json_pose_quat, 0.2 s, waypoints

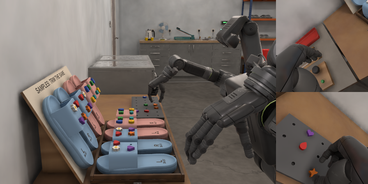R 409 -468 50, 0 1 -100, 100 -4 0, 15, tips 15 25 125, 15 68 125, 7 43 74, -10 40 66, -22 39 60. L 358 418 186, 0 0 -100, -100 0 0, 96, tips 15 12 123, 21 -106 124, 4 -106 125, -13 -107 122, -28 -104 102. Base. Camera 530 909 432, -2 -97 -24, -100 2 0
{"right": {"position": [0.409, -0.468, 0.050], "rotation": [0.005, -0.721, -0.693, -0.002], "gripper": 0.015, "thumb": [0.015, 0.025, 0.125], "index": [0.015, 0.068, 0.125], "middle": [0.007, 0.043, 0.074], "ring": [-0.010, 0.040, 0.066], "little": [-0.022, 0.039, 0.060]}, "left": {"position": [0.358, 0.418, 0.186], "rotation": [0.000, 0.707, -0.707, 0.002], "gripper": 0.096, "thumb": [0.015, 0.012, 0.123], "index": [0.021, -0.106, 0.124], "middle": [0.004, -0.106, 0.125], "ring": [-0.013, -0.107, 0.122], "little": [-0.028, -0.104, 0.102]}, "base": [0.000, 0.000, 0.000]}

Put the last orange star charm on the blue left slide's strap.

{"right": {"position": [0.407, -0.478, 0.024], "rotation": [0.002, -0.726, -0.687, -0.003], "index": [0.015, 0.069, 0.126], "little": [-0.021, 0.039, 0.060]}, "left": {"rotation": [0.000, 0.707, -0.707, 0.001]}}
